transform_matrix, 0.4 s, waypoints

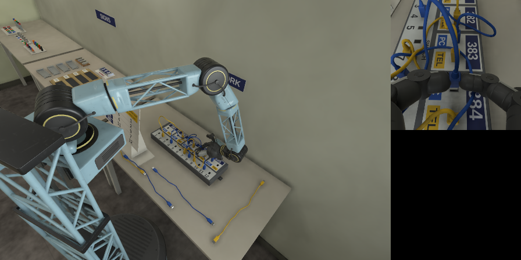R 583 -282 82, 25 81 -54, 94 -33 -5, 8, tips 0 -18 157, 30 95 177, 0 13 159, -30 95 177. Base. Camera -250 -558 1050, 68 26 -69, 41 -91 6
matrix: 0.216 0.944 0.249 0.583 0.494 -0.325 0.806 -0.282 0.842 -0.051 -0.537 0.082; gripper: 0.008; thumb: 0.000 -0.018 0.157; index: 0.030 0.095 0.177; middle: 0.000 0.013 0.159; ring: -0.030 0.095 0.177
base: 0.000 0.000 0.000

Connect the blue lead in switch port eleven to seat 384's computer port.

matrix: 0.205 0.947 0.246 0.584 0.500 -0.317 0.806 -0.280 0.841 -0.043 -0.539 0.071; gripper: 0.000; thumb: 0.000 -0.003 0.148; middle: 0.000 -0.010 0.144; ring: -0.030 0.094 0.176
